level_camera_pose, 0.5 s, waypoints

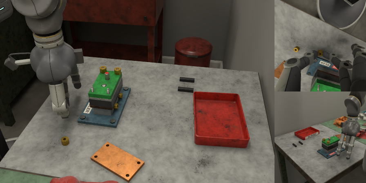R -194 467 565, 0 100 0, -15 0 99, 12, tips 0 -19 175, 30 101 174, 0 17 178, -30 96 176. Base. Camera 512, -2 60 80, 100 3 0
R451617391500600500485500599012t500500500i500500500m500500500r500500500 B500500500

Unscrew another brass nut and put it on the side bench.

R451622391500600500485500599012t500498500
